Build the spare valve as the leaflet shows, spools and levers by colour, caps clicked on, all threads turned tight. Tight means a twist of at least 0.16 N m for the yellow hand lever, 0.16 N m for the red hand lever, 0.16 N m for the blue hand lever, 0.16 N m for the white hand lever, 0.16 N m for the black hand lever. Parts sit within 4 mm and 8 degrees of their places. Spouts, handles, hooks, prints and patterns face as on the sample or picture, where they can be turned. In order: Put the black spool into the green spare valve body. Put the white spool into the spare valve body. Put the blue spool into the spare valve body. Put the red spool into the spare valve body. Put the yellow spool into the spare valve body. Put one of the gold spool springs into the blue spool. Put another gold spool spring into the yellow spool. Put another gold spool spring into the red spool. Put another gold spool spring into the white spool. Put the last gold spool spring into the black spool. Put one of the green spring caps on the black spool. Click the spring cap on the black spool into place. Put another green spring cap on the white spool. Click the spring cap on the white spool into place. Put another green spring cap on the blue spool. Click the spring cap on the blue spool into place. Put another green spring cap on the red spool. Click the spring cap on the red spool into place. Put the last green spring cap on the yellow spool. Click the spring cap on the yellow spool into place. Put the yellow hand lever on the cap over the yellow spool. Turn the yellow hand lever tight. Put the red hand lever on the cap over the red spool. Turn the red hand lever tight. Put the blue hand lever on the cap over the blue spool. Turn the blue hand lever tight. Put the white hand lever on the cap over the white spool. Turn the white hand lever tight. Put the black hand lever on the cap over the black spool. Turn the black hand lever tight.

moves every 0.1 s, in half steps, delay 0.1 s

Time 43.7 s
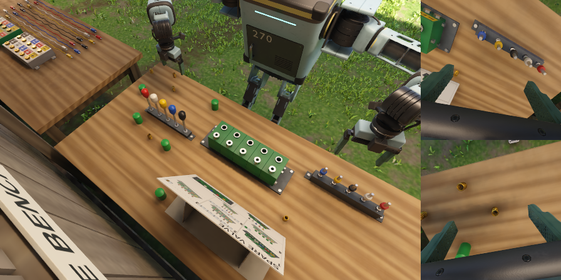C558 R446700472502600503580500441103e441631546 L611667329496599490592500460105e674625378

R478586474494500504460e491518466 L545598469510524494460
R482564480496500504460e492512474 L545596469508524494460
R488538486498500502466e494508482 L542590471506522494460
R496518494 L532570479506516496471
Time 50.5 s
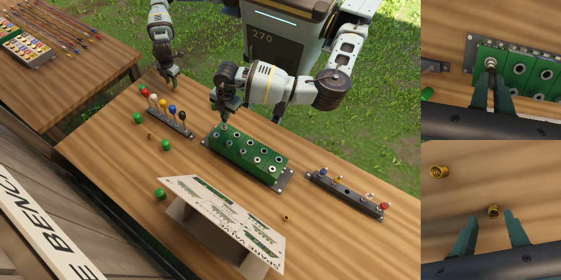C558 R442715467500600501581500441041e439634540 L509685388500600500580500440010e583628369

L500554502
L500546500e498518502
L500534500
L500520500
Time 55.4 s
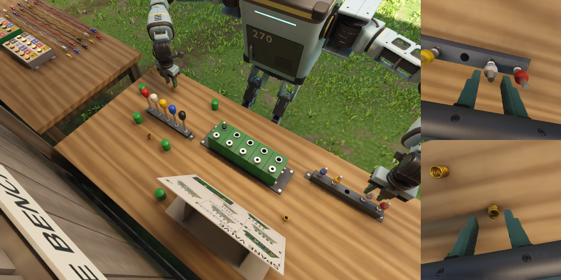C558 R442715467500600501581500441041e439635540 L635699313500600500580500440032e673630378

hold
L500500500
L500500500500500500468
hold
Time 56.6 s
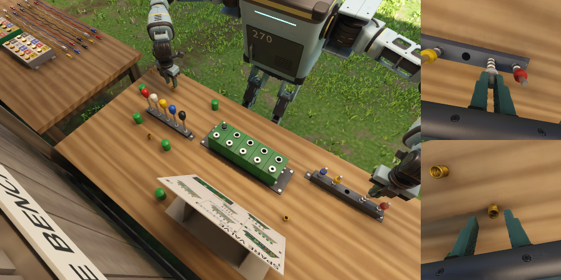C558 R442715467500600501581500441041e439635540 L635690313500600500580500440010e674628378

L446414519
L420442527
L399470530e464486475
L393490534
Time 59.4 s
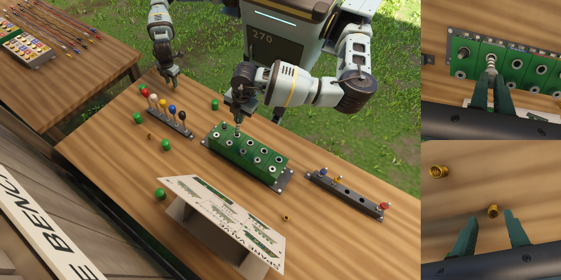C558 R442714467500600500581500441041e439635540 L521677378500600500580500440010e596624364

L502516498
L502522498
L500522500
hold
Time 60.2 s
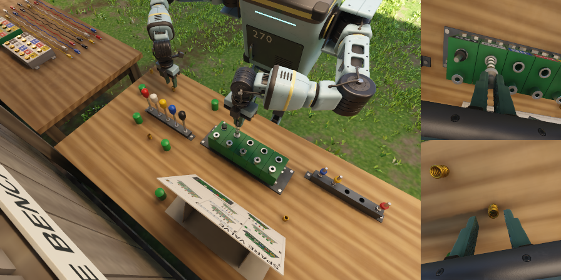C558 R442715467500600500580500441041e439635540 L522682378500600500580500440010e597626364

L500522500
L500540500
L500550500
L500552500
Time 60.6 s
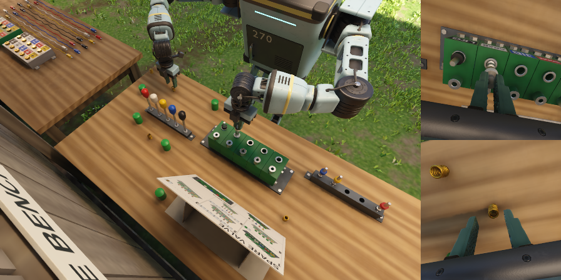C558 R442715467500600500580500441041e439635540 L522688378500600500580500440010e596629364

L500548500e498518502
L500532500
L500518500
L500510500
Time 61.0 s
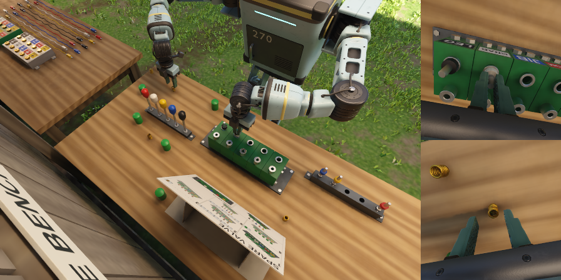C558 R442714467500600500580500441041e439635540 L522697378500600500580500440010e596634364

L500504500500500500518
hold
hold
hold
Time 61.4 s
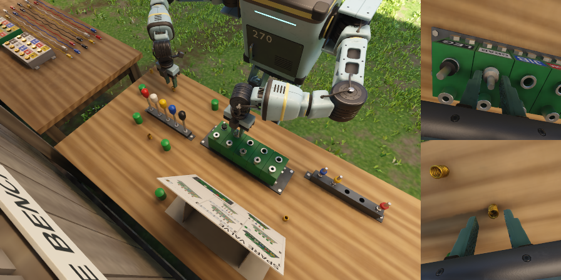C558 R442715467500600500580500441041e439635540 L522698378500600500580500440028e596634364

L500496500
L500484500
L502466500
L506438496
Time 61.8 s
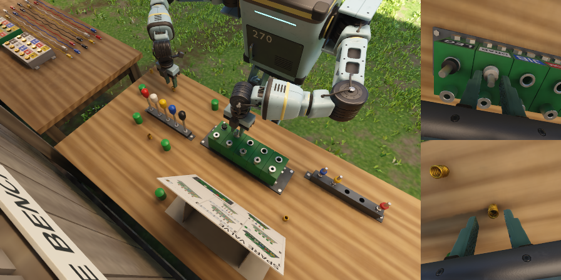C558 R442715467500600500581500441041e439635540 L522695378500600500580500440028e596633364

L516418492
L540422481e542456489
L567442467
L583472457
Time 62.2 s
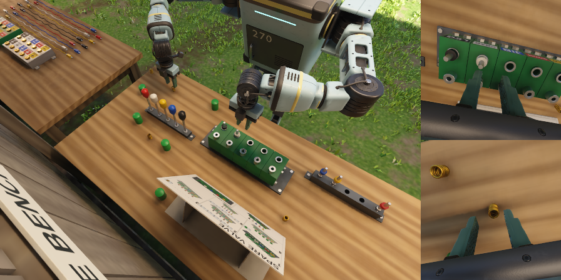C558 R442714467500600500580500441041e439634540 L530679374500600500580500440028e606625361

L591498451
L593510452
L593512452e596502500
L595512452e596500506
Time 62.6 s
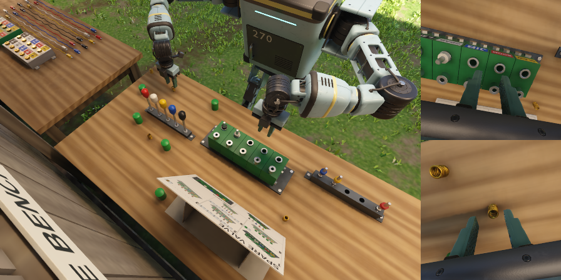C558 R442715467500600500580500441041e439634540 L548679365500600500580500440028e621626360

L593512452500500500504e592504512
L593512452
L591512451
L593512452
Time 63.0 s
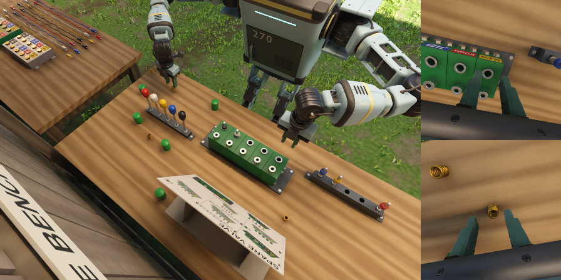C558 R442715467500600500580500441041e439635540 L571682353499600500580500440028e647627364

L595514452
L595514454
L591514453
L585526455e555500531
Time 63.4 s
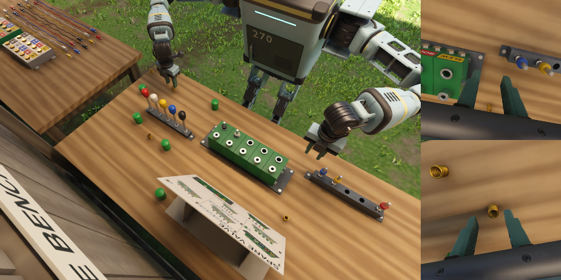C558 R442714467500600500580500441041e439635540 L591685343500600500580500440032e663629371

L573536461
L544538477
L516534490
L502522498
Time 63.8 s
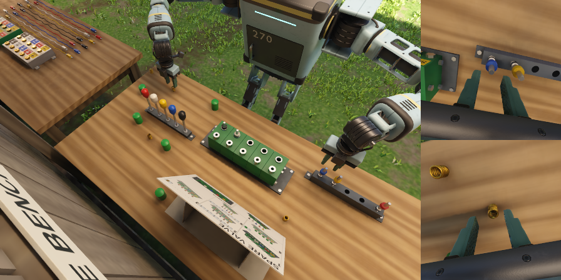C558 R443714467500600500580500441041e439635540 L602693338500600500580500440032e669630374

hold
L500500500
hold
L500502500
L500514500
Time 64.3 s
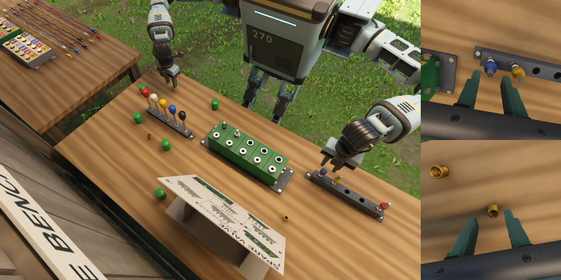C558 R442714467500600500580500441041e439635540 L602694338500600500580500440032e668630374

L500530500
L498536500
L500534500
L500520500
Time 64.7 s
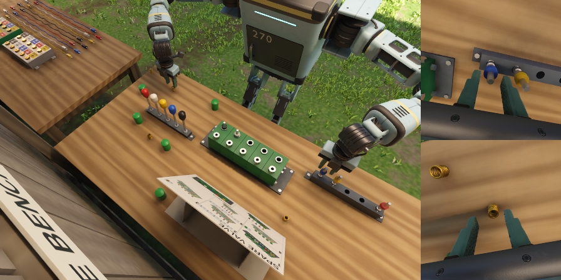C558 R442715467500600500580500441041e439635540 L602700338500600500580500440032e668631374

hold
hold
L498500500500500500468
hold
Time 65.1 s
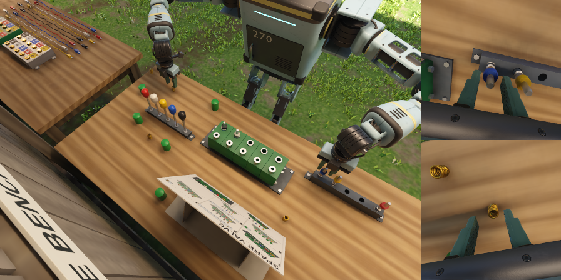C558 R442715467500600500581500441041e439635540 L602702338500600500580500440025e668632374

L500500500
hold
L500496500
L500484500
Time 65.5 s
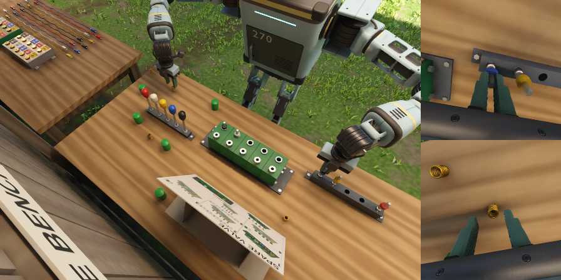C558 R442715467500600500580500441041e439635540 L602702338500600500580500440010e668632374

L500466500
L500438502
L496418506
L474426528
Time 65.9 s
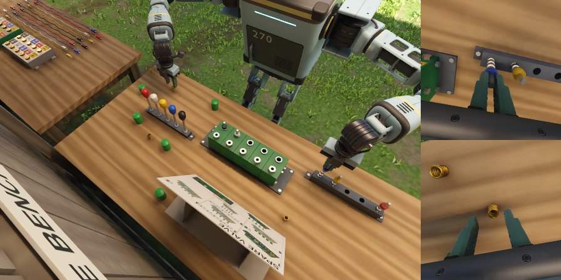C558 R442715467500600500581500441041e439635540 L602692338500600500580500440010e668630374

L453448553e480482488
L439466567e468484481
L431476571
L425484569
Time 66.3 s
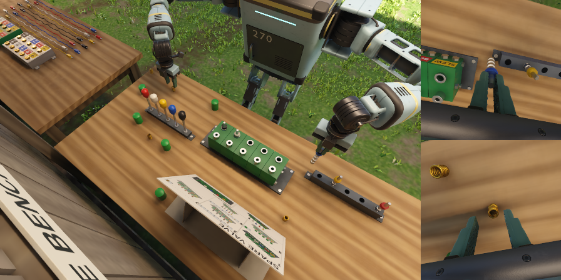C558 R442714467500600500580500441041e439634540 L589681351500600499580499440010e663626371

L419486565
L415486555
L409484545e413488469
L403484534e404484472
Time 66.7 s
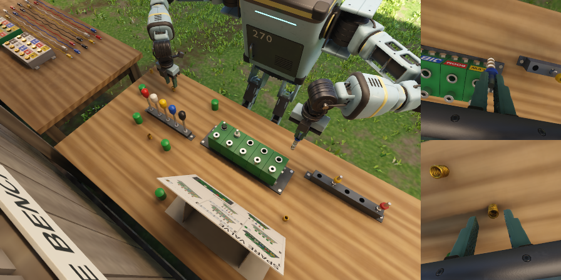C558 R442715467500600500580500441041e439634540 L571678363500600500580500440010e647625364

L400484526e398486478
L400486518e398490484
L400486512
L402486508
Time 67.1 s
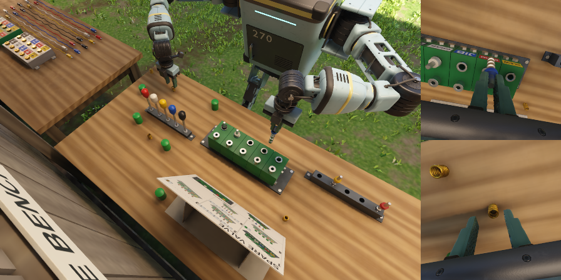C558 R442715467500600501581500441041e439634540 L551675367500600500580500440010e630623360

L410490507
L440508505
L472520504
L492516500
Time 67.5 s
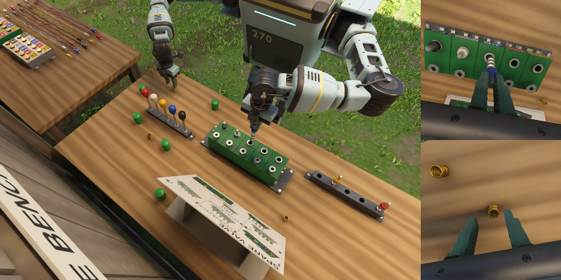C558 R442715467500600500580500441041e439635540 L535675369500600500580500440010e611623360

hold
hold
hold
L502504500
L502508500
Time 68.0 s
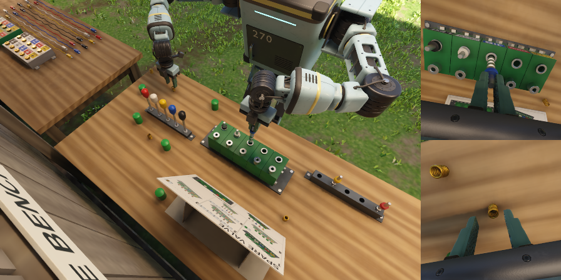C558 R442715467500600500580500441041e439635540 L535677368500600500580500440010e610624361

L502514500
L500518500
L500518500
L500514500
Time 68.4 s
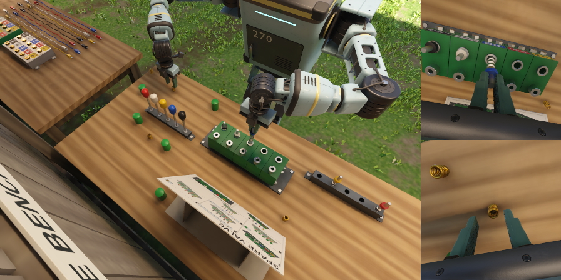C558 R442715467500600500580500441041e439635540 L535680368500600500580500440010e611626360

hold
L500502500
hold
hold
L500510500
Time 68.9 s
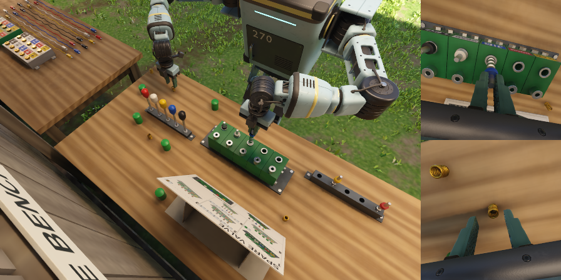C558 R442715467500600500580500441041e439635540 L535682368500600500580500440010e611627360

L500522500e500504500
L500538500e498512500
L500548500e498520500
L502554500e498526502
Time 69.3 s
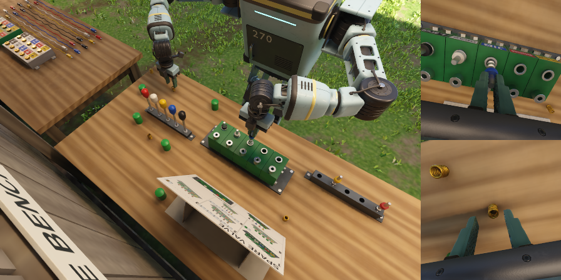C558 R442715467500600500581500441041e439635540 L535688368500600500580500440010e610630360

L500548500e498522502
L500534500
L500522500
L500506500
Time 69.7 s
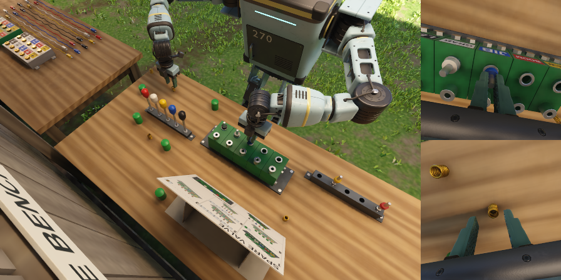C558 R442715467500600500580500441041e439635540 L535697369500600500580500440010e610633361

L500504500500500500518
hold
hold
hold
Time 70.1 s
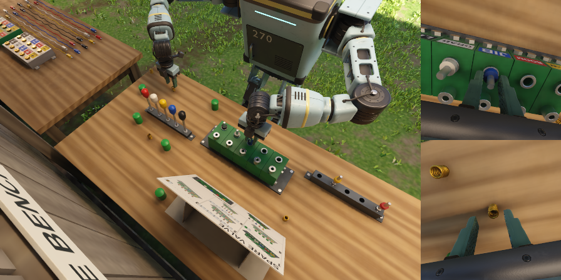C558 R442715467500600500580500441041e439635540 L535698368500600500580500440028e610634361

L500496500
L500484500
L502466500
L506438496
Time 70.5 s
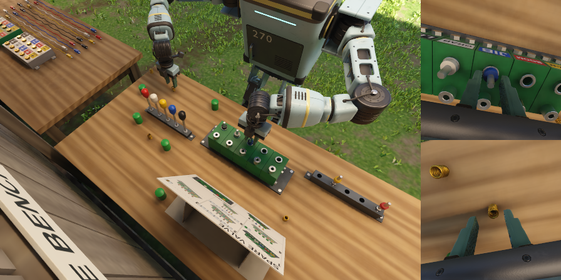C558 R442715467500600500580500441041e439635540 L535697368500600500580500440028e610633361

L516416490
L540422477
L565444463e566470497
L583474453e580484499
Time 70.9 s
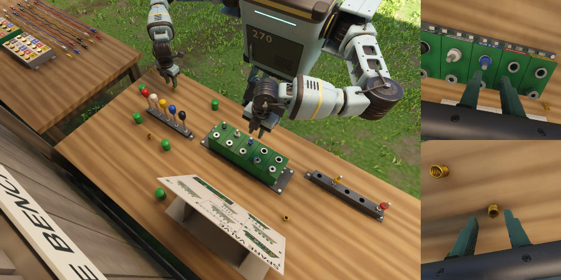C558 R442715467500600500580500441041e439634540 L539681366500600500580500440028e615627360

L589498447e588498503
L593512448e588506507
L591510445
L593512446
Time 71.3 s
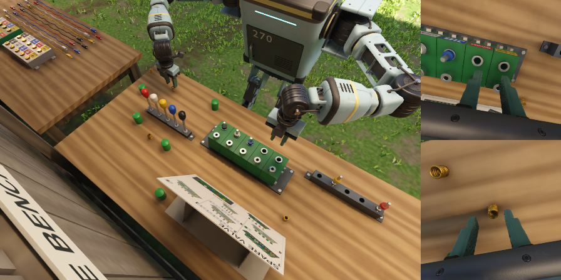C558 R442715467500600500581500441041e439634540 L558679355500600500580500440028e634625361

L591512447
L591512447
L593512446
L591512447e562498527
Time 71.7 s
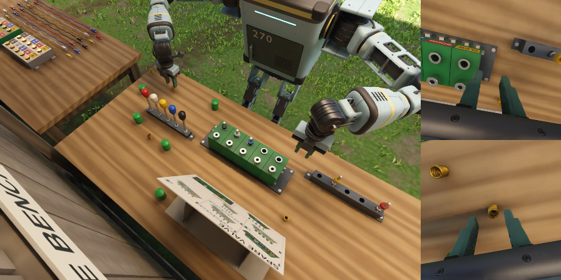C558 R442715467500600500581500441041e439635540 L581682342500600500580500440028e655627367

L591510447500500500504
L591510447
L591512447
L591512445
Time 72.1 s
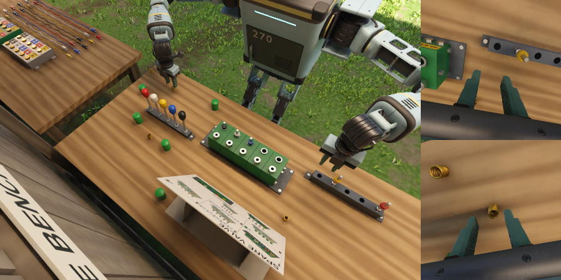C558 R442715467500600500580500441041e439635540 L599684332500600500580501440032e664627371

L591512445
L591512447
L591512447
L591512447
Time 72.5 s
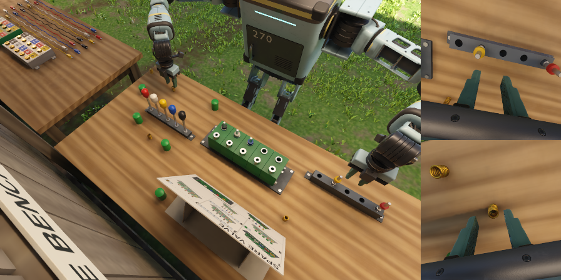C558 R442715467500600500580500441041e439635540 L619687321500600500580501440032e671629376

L591512447
L589512447e502496502
L581516453
L553520467
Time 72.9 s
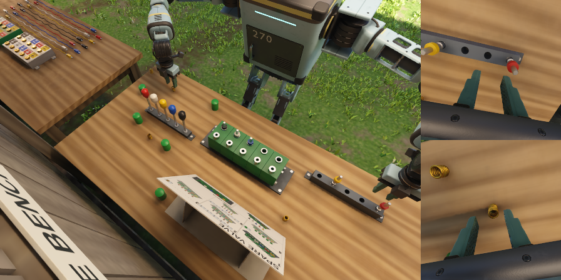C558 R442715467500600500580500441041e439635540 L639689310500600501580501440032e673629377

L524526486498500498500
L506518496
L502506500
hold
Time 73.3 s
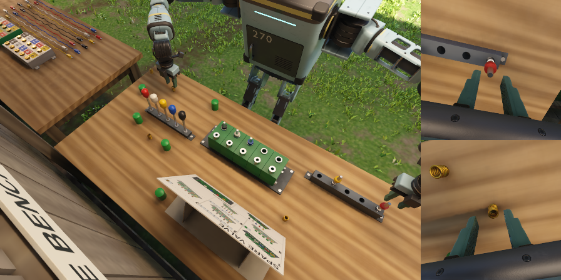C558 R442715467500600500581500441041e439635540 L646694305500600500580500440032e672630377

hold
L498516498
L496532498500498500500
L498540500
L500536500
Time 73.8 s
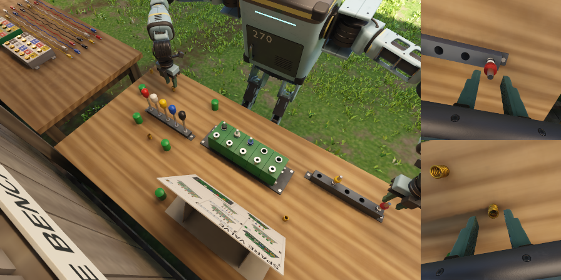C558 R442715467500600500580500441041e439635540 L646697305500600500580500440032e671631376

L500522500
hold
hold
L500500500500500500468
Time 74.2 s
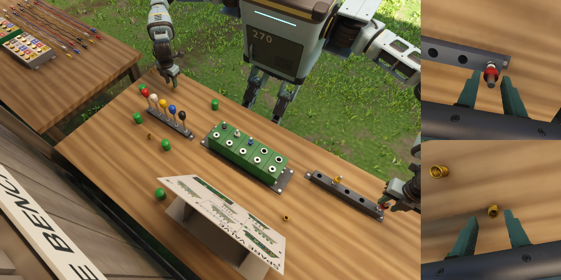C558 R442715467500600500580500441041e439635540 L646702305500600500580500441032e670632376

hold
hold
hold
L500496500
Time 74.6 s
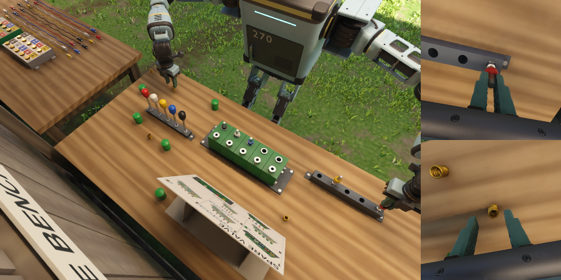C558 R442715467500600500580500441041e439635540 L646702305500600500580500441010e670632376

L500484500
L500464500
L500434500
L492410502
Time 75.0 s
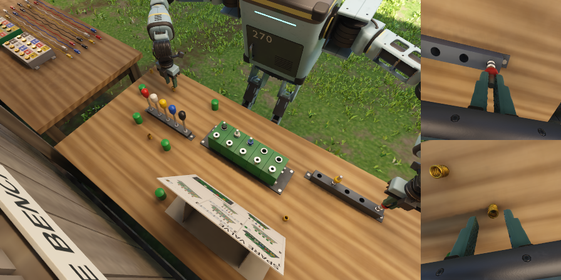C558 R442715467500600500581500441041e439635540 L646699305500600500581500441010e671631376

L468410509
L442426517
L416456521e482484488
L402480524
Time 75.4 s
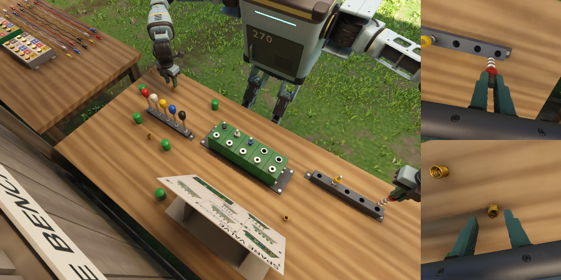C558 R442714467500600500580500441041e439635540 L637679307500600500581499441010e670627375

L396492526
L396496528
L398494528
L397494530
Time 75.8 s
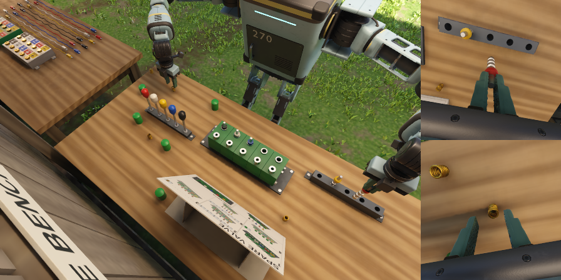C558 R442715467500600500580500441041e439634540 L617678312501600500581499441010e665626372

L397494534e454492477
L401494540e454490479
L403492546e454494481
L407492552e456496483
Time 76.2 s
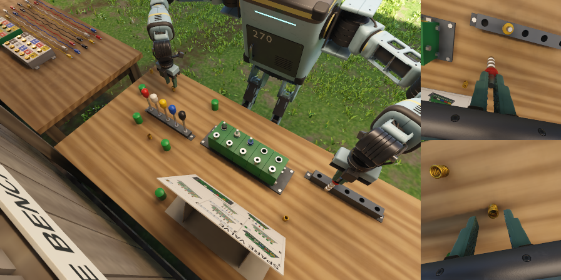C558 R442714467500600500580500441041e439634540 L592676321500600500581499441010e652625366

L411494561e458496485
L417492565e454496485
L419490571e454494487
L423494575e452496489
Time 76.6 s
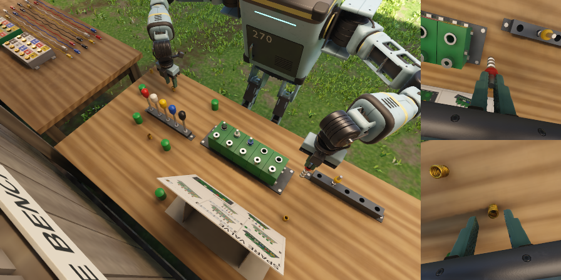C558 R442715467500600500581500441041e439635540 L575675332500600499581499441010e645624363

L423494575e448496489
L423494575e442494491
L425496573e438496493
L431496567e440494495
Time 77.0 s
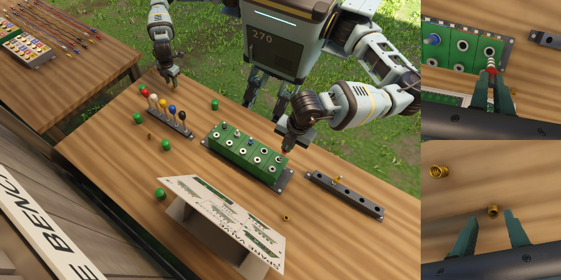C558 R443715467500600501580500441041e439635540 L558674348501600500581499441010e633623361

L453512547
L478520524
L494514506
hold
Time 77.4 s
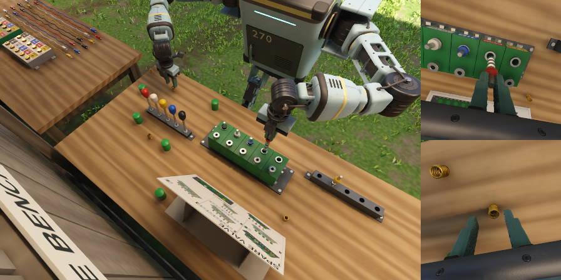C558 R442715467500600500580500441041e439635540 L548676358500600499581499441010e624623360

hold
hold
L502504502
L502510502
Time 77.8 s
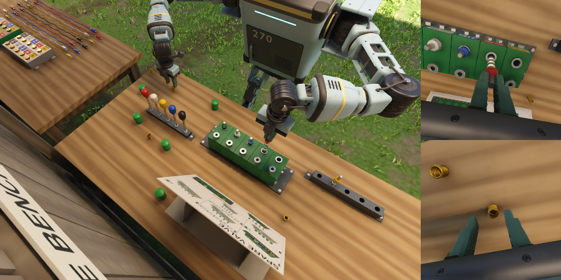C558 R442715467500600500580500441041e439634540 L547677359500600500581500441010e624624360

L502516502
L500518500
L500516500
L500514500
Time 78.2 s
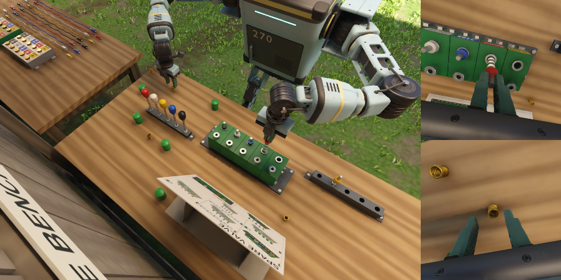C558 R442715467500600500580500441041e439634540 L548680359500600500581500441010e624625360

hold
L500502500
hold
hold
L500510500
